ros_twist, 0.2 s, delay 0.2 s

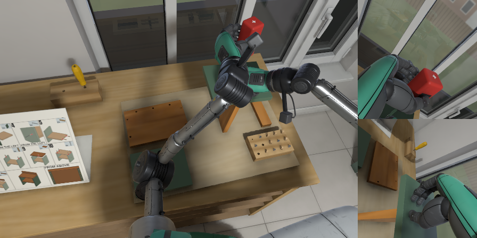R 561 48 248, 36 14 -92, 7 98 18, 16, tips 14 31 124, 24 62 125, 6 62 125, -10 40 66, -21 39 59. L 613 57 432, 73 -62 -28, -65 -76 -2, 38, tips 17 -20 125, 22 -72 126, 3 -73 125, -14 -74 122, -27 -69 109. Base. Camera 82 187 880, 50 4 -87, 10 -99 1

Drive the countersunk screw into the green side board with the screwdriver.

right_twist: {linear: {x: 0.000, y: 0.000, z: 0.000}, angular: {x: 0.00, y: 0.00, z: 0.00}}
right_gripper: {position: 0.018}
right_thumb: {thumb_x: -0.001, thumb_y: 0.006, thumb_z: 0.001}
right_index: {index_x: 0.000, index_y: 0.000, index_z: 0.000}
right_middle: {middle_x: 0.000, middle_y: 0.000, middle_z: 0.000}
right_ring: {ring_x: 0.000, ring_y: 0.000, ring_z: 0.000}
right_little: {little_x: 0.000, little_y: 0.000, little_z: 0.000}
left_twist: {linear: {x: 0.000, y: 0.000, z: 0.000}, angular: {x: 0.00, y: 0.00, z: 0.00}}
left_gripper: {position: 0.023}
left_thumb: {thumb_x: 0.005, thumb_y: 0.001, thumb_z: 0.000}
left_index: {index_x: 0.000, index_y: 0.000, index_z: 0.000}
left_middle: {middle_x: 0.005, middle_y: 0.000, middle_z: 0.005}
left_ring: {ring_x: 0.000, ring_y: 0.000, ring_z: 0.000}
left_little: {little_x: 0.000, little_y: 0.000, little_z: 0.000}
cmd_vel: {linear: {x: 0.000, y: 0.000}, angular: {z: 0.00}}
